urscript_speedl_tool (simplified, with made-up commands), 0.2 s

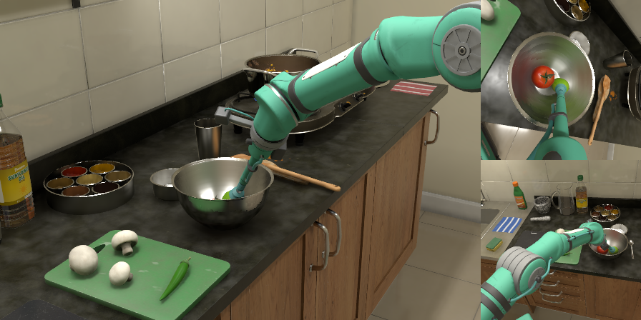R -18 567 1159, -28 81 51, 1 -53 85, 0. Camera 1448, -1 39 92, 100 2 0

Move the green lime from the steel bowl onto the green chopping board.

speedl(in_tool([0.000, -0.002, 0.021, 0.00, 0.00, 0.00]), a=5)
rq_move(255)
